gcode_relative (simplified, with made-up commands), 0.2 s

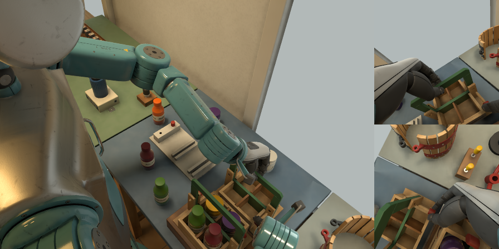R 449 -193 79, 22 78 -58, 15 -62 -77, 3, tips 16 33 124, 16 59 125, 7 45 63. L 494 -100 156, 10 -19 -98, -97 -25 -5, 3, tips 15 -39 123, 20 -57 125, 4 -57 125. Base. Camera 125 -383 831, 32 58 -75, 89 -47 1

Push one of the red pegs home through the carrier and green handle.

T1 G91 G1 X3.5 Y1.0 Z0.1 A-0.2 B0.4 C0.0 S0.0
T2 G91 G1 X0.0 Y0.0 Z0.0 A0.0 B0.0 C0.0 S0.0
